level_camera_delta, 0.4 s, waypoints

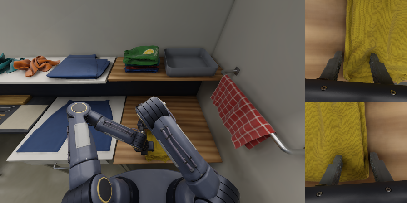R -29 756 375, 16 95 -26, -99 17 0, 48. L -30 756 258, 17 98 12, 98 -17 -1, 47. Base. Head 0 47. Camera 1544, 0 73 68, 100 0 0

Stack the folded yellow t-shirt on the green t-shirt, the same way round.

R501503500 L501506500 B500500500
